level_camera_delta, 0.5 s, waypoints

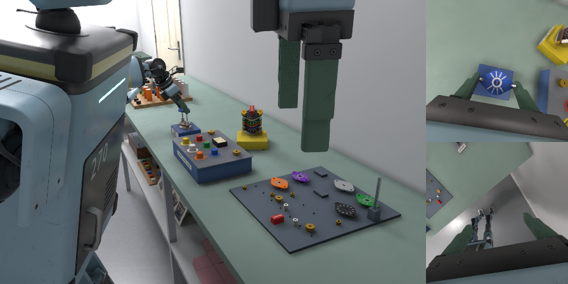R 77 106 325, 0 100 0, -2 0 -100, 110. L -141 425 1438, 46 86 19, 39 0 -92, 74. Base. Camera 547, -2 37 93, 100 4 0

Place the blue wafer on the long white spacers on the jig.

R500500501 L501536500500500500510 B500500500
